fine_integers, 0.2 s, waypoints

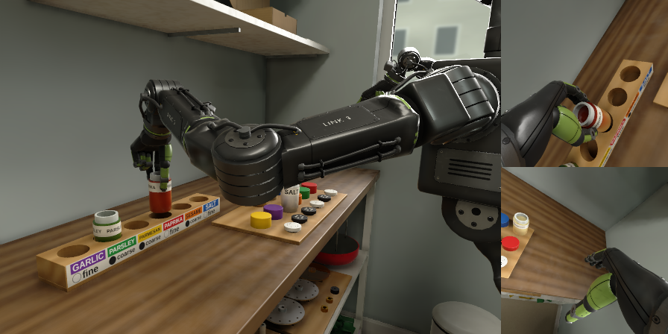R 453 -368 256, 0 -1 -100, 100 0 0, 96, tips 15 -12 123, 21 106 124, 4 106 125, -13 107 122, -28 104 102. L 574 405 128, 0 0 -100, -97 23 0, 43, tips 16 -16 124, 24 -74 125, 7 -73 125, -10 -43 56, -22 -42 51. Base. Camera -132 811 333, 69 -69 -21, -70 -71 2
45275,-36787,25559,22189,22209,-115,9600,1495,-1203,12307,2111,10564,12424,395,10632,12533,-1254,10668,12163,-2814,10435,10223,57421,40462,12837,-19459,24584,5,4346,1579,-1552,12435,2420,-7450,12518,664,-7347,12528,-1038,-4319,5562,-2213,-4214,5097,0,0,0

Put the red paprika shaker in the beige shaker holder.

45272,-36776,25559,22188,22209,-112,9600,1492,-1200,12307,2113,10562,12425,393,10631,12533,-1256,10666,12164,-2815,10434,10224,57485,40558,12219,-19466,24583,2,2889,1806,-4263,11830,2257,-6128,12234,584,-5922,12033,-1059,-4351,5533,-2148,-4127,5068,-1,2,0
